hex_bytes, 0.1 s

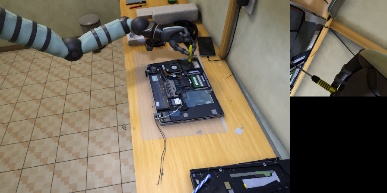R 136 488 688, 46 18 -87, 88 7 48, 4, tips 15 36 124, 21 56 125, 5 54 125, -12 43 56, -28 40 51. Base. Camera 610, -6 73 69, 100 8 0

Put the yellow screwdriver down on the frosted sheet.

8058027FE7437F27E2FFF800800800800800800800800800800800800800800800800800800
